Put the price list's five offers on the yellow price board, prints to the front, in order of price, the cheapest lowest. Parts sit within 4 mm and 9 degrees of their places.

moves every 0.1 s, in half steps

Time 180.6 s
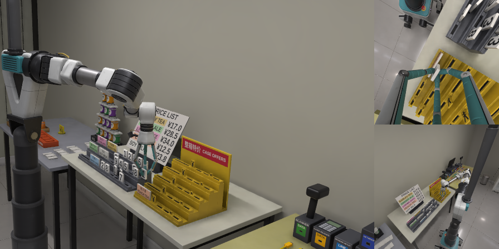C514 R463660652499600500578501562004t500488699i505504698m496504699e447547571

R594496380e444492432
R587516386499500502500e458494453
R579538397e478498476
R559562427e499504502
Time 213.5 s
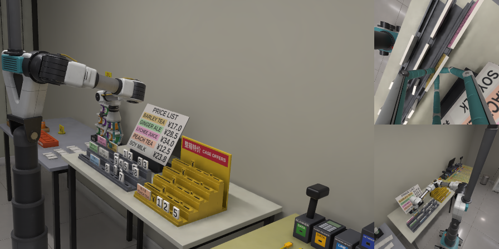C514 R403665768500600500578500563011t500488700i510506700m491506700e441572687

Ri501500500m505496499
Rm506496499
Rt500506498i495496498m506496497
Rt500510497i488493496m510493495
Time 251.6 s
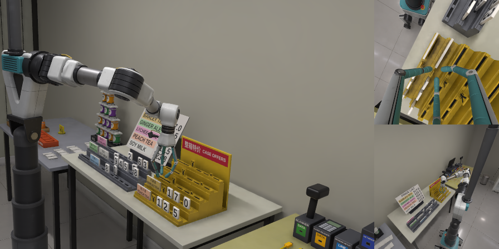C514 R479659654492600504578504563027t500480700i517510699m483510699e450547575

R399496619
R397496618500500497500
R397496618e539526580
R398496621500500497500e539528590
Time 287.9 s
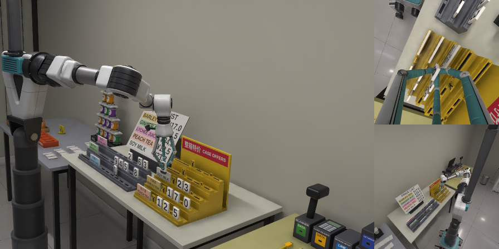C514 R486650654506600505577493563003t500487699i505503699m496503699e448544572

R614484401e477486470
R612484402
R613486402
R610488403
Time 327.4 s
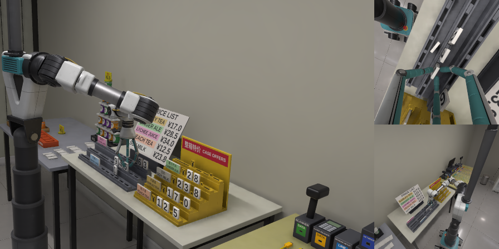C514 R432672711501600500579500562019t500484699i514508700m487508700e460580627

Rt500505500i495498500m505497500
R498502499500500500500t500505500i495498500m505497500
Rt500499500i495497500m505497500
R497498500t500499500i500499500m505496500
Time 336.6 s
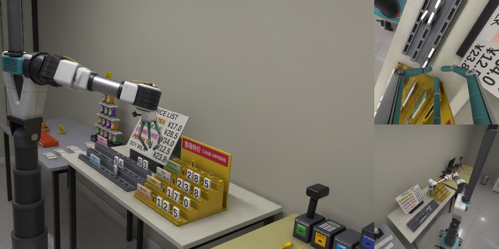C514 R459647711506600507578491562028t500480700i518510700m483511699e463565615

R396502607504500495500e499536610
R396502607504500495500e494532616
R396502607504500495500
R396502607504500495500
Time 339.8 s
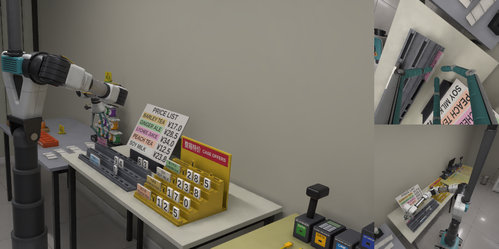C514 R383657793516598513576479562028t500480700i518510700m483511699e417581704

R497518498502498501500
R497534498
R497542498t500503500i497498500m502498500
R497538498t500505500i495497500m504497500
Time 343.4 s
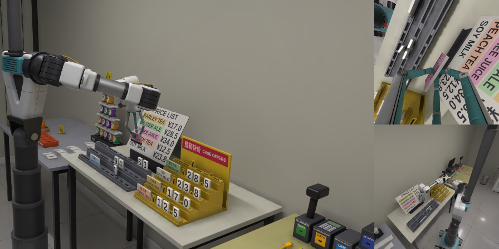C514 R440642744511599510576484563003t500487699i504503700m495503699e461571648

R610482403495500504500e523468384
R610482403e517466385
R610480403496502502500
R611480401496502502500
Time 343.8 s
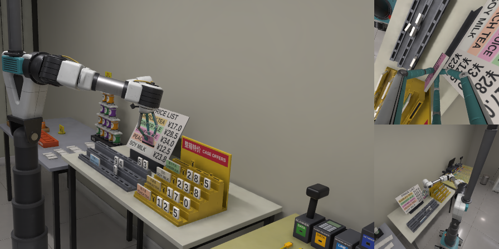C514 R460639727509599508577487563003t500487699i504503700m495503699e464565630

R611480401
R611480401498500503500
R611480401498500503500
R611480401
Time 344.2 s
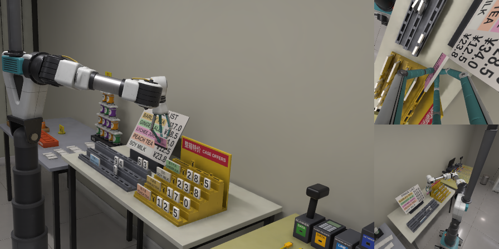C514 R478637711508599507577490563003t500487699i504503700m495503699e464561615

R610482403496500502500
R610488403e491472440
R604496406
R587516423
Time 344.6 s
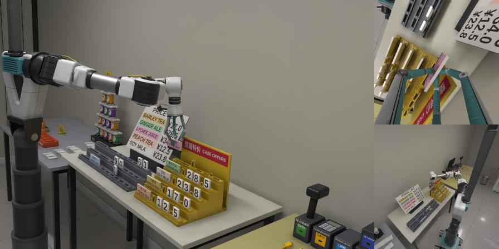C514 R496635696506600506577492563003t500487699i504503700m495503699e463557604

R565534441
R537542465
R516538482
R503524492
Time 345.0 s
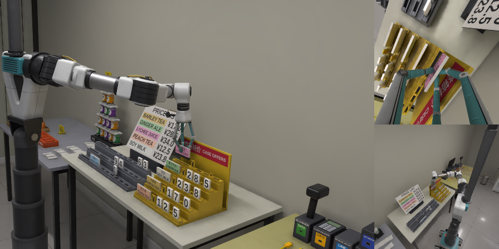C514 R504641688506600505577492563003t500487699i504503700m495503699e462557601

hold
R497502500
hold
hold
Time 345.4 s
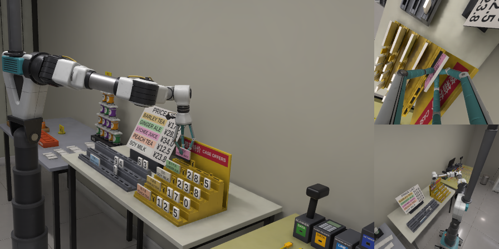C514 R505643688507600505577491563003t500487699i504503700m495503699e462557601

hold
R495504496503498502500
R494510495505496504500
R495514494
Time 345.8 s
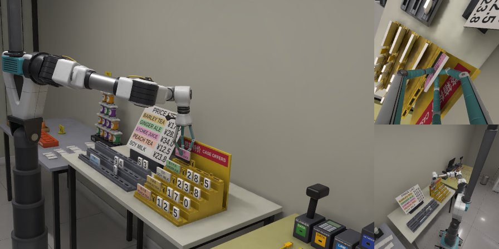C514 R504644688506600507576491564003t500487699i504503700m495503699e462557601

R495516496
R497516498
R496516499
R497516500
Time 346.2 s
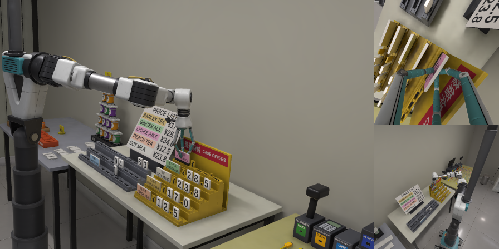C514 R504647688505600507576491564003t500487699i504503700m495503699e461558600

R496516499
R496514499
R496512499
hold
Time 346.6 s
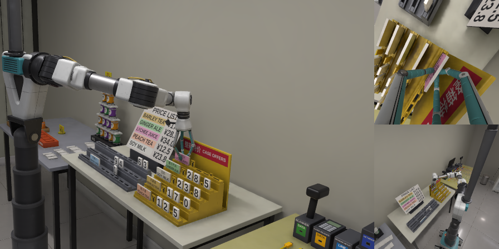C514 R504650688505600507576491564003t500487699i504503700m495503699e461559600

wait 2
Rt500508497i490493495m510494496
R497498500t500503499i496498499m503498499
R497496500501500498500t500499500i501500500m499500500
R496496499t500499500i501501500m499501500
R496494499502500497500t500498500i502501500m499501500
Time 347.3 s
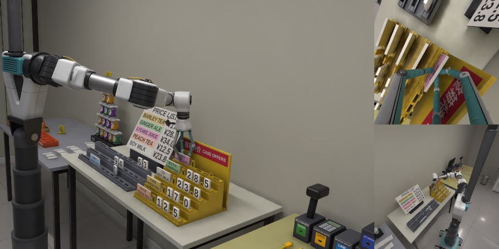C514 R504650688505600508576491564007t500485699i505504700m493504699e461559600

R496490499t500498500i502501500m498501500
R497474498t500495500i506503500m494503500
R493458500501500498500t500493500i512506500m490505500
R474442505t500496500m492505500
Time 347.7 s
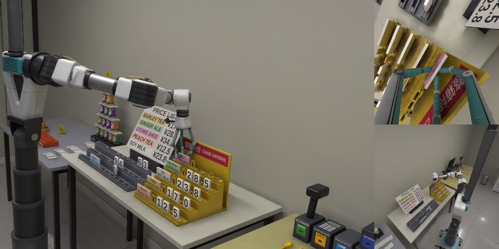C514 R504646688507599509576489564024t500478699i514509700m485508699e461558599

R445440513501500498500t500499500m495503500
R409460524502500497500t500502500
R381488530503502492500
R362516536503502492500
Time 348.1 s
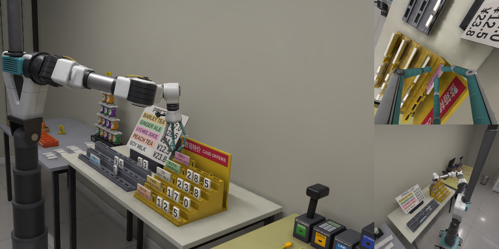C514 R491641691509599510576486564028t500479699i518511700m482510700e460556596

R354532537504502491500e499512502
R354542537506502492500
R359546536506502492500
R376550531505502494500
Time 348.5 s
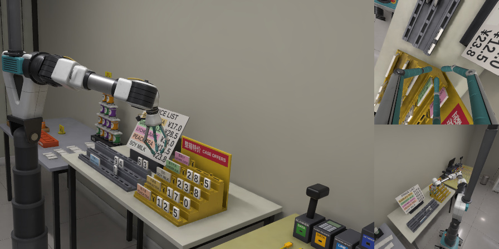C514 R469648697514598512576481562028t500479699i518511700m482510700e460559598

R397552527
R431548518
R461542508
R483528502
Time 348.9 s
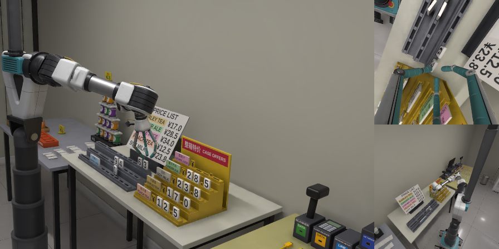C514 R458656700516598513576480562028t500479699i518511700m482510700e461565603

hold
hold
hold
hold
R497506500501504498500
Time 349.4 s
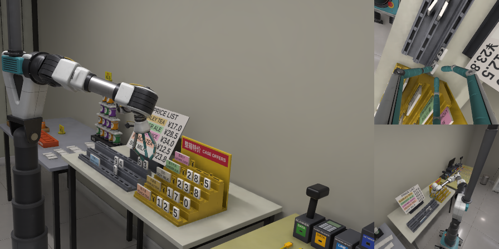C514 R458657700515598513576480562028t500479699i518511700m482510700e461566603

R496518502
R496532502501504498500
R496540502t500502500i497498499m502499500
R497536500t500504500i495497499m504497500
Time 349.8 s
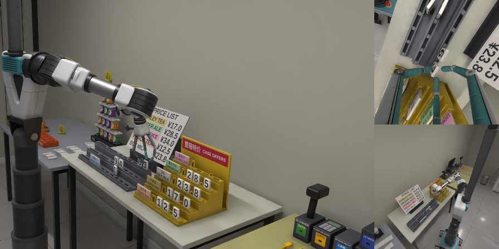C514 R458660700516598513577479560028t500480699i518511700m482510700e460568604

R497528500500502500500t500504500i495497500m504497500
R497516500t500504500i496498500m504497500
Rt500504500i496498500m504498500
Rt500504500i496497500m505498500
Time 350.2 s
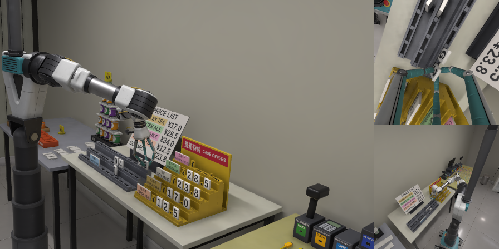C514 R458665701516598513578479559015t500486699i511507699m488506700e460570604

Rt500504500i496497500m505498500
Rt500499500i496497500m505497500
R497494498i500500499m505496500
R497480498i501500500m505496500
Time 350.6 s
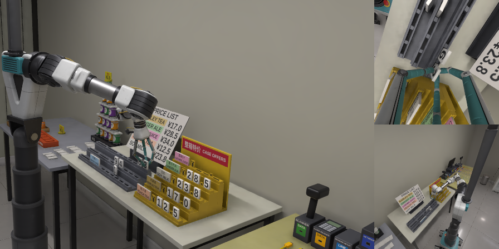C514 R458665701516598513578479559009t500485700i508505700m493505700e460570604

R498464499t500502499i498498499m502498498
R498438499t500507498i491495497m506496496
R505416496t500511497i487492495m511493494
R528402483t500512496i487492495m513492494
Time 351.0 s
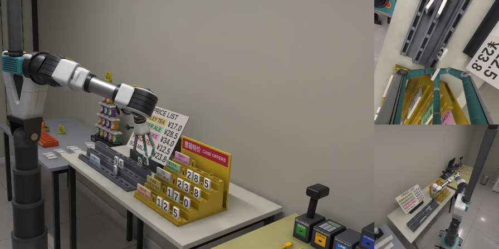C514 R458659700516598513578479559005t500486699i506504699m496503699e460567603

R557400465499500502500
R584412449498498503500i489493495
R603426438496498505500t500510497
R614442433494498505500
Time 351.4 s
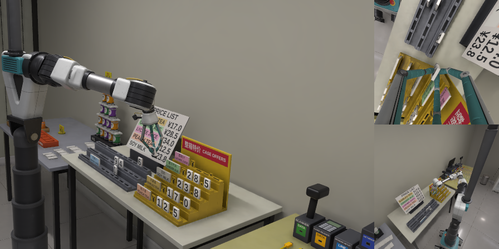C514 R468645695515598513578480560003t500487699i505503699m496503699e459558594

R619450430494500505500
R622454430494500505500
R623456428495500506500
R623456428495498506500
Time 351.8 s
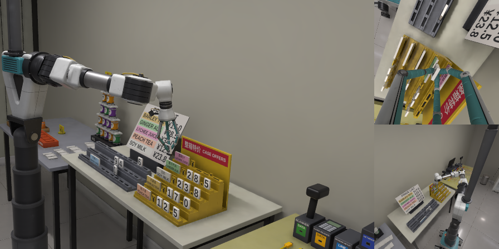C514 R487637684512599510578485561003t500487699i505503699m496503699e457553588

R622458430496498505500
R622460430495498504500
R622466430495498504500
R616488430495500504500e507498513
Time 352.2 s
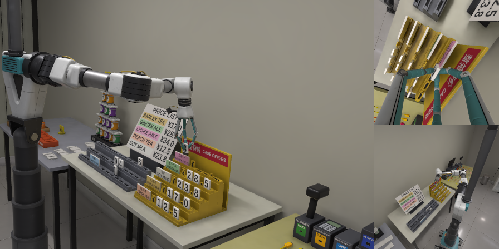C514 R509631671508599507578489562003t500487699i505503699m496503699e457551587

R607516436e512504524
R576546453497500500500
R543564473
R517564488
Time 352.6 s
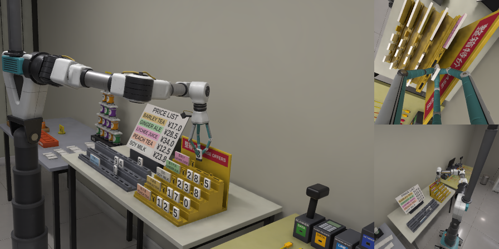C514 R524636663506600506578492562003t500487699i505503699m496503699e458552590

R504550495
hold
R496514499
hold
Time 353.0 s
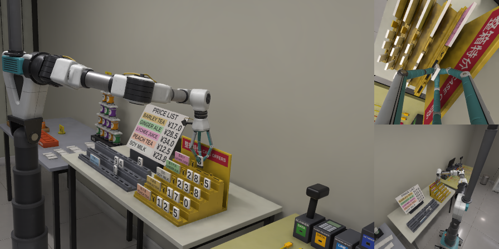C514 R525643662507600505578491562003t500487699i505503699m496503699e458553590

hold
hold
hold
R496496499502500501500
hold
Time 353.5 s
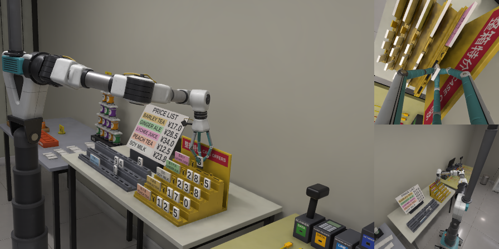C514 R524643662507600505578491562003t500487699i505503699m496503699e458553590

R497498500502500504500
R498504499504502508500
R500508500506502512500
R498512499504502511500
